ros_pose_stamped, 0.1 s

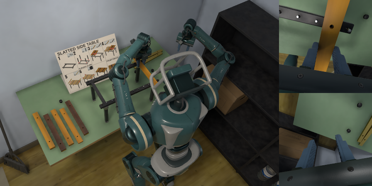R 422 -407 273, 1 0 -100, 82 58 0, 42. L 485 -118 243, -1 0 -100, -4 -100 0, 31. Base. Camera -361 558 1416, 45 -37 -81, -55 -83 7
right_pose: {position: {x: 0.4220, y: -0.4073, z: 0.2732}, orientation: {x: 0.460, y: 0.888, z: 0.000, w: 0.004}}
right_gripper: {position: 0.0424}
left_pose: {position: {x: 0.4847, y: -0.1184, z: 0.2429}, orientation: {x: 1.000, y: -0.022, z: -0.005, w: 0.000}}
left_gripper: {position: 0.0309}
base: {forward: 0.0000, left: 0.0000, turn_left: 0.000}

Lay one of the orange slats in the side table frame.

right_pose: {position: {x: 0.4219, y: -0.4073, z: 0.2732}, orientation: {x: 0.460, y: 0.888, z: 0.000, w: 0.004}}
left_pose: {position: {x: 0.4833, y: -0.1217, z: 0.2399}, orientation: {x: 1.000, y: -0.022, z: -0.005, w: 0.000}}
left_gripper: {position: 0.0002}
